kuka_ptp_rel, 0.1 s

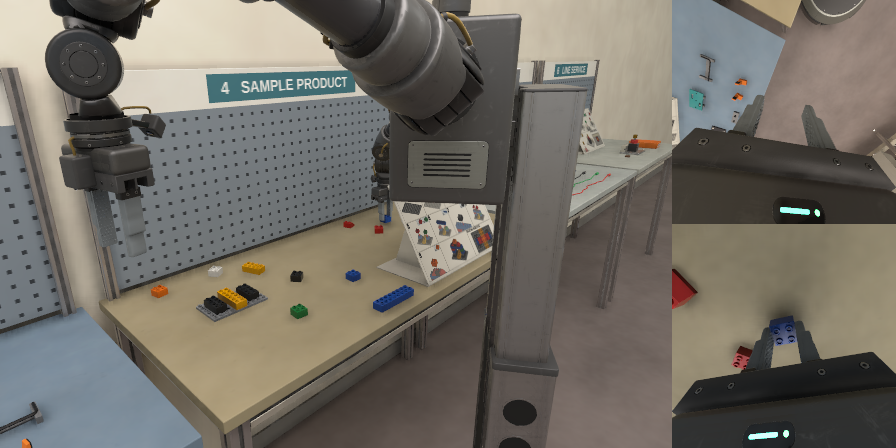R joints 57 76 -122 50 -29 28 -59, 256 -791 34, 0 0 -100, -60 -80 0, 31. L joints 137 55 -136 117 -74 19 -146, 440 419 380, 0 0 -100, -93 36 0, 54. Torso joints 930. Base. Camera 53 870 575, 22 -92 -32, -97 -23 -3

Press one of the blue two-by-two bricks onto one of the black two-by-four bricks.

R: PTP_REL {A1 1.28, A2 0.72, A3 0.03, A4 0.85, A5 -1.29, A6 -0.55, A7 -0.79}
R: GRIP(0.0)
L: PTP_REL {A1 -0.01, A2 -0.07, A3 0.04, A4 0.02, A5 0.00, A6 0.03, A7 0.08}
